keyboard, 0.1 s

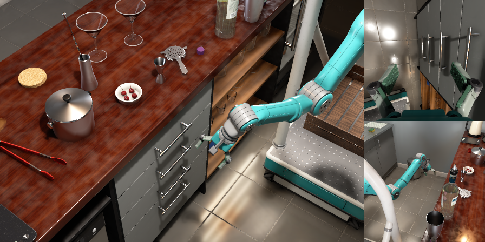R 102 1344 1029, -44 90 2, -75 -38 55, 96. Camera 2187, 0 75 66, 100 0 0

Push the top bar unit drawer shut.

esc
